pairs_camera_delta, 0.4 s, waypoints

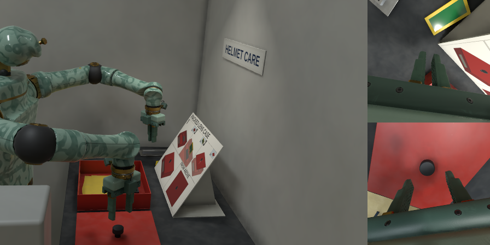R -189 267 1190, -9 96 28, 61 -17 78, 58. L -138 71 1744, -5 95 32, 71 26 -66, 12. Base. Camera 704, 9 -96 -28

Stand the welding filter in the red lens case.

R: position x=+0 y=+0 z=+0 | L: position x=+9 y=+18 z=+17 rotation rx=-1.5 ry=+15.6 rz=+6.1 grip=+21 | base forward=+0 left=+0 turn_left=+0.0
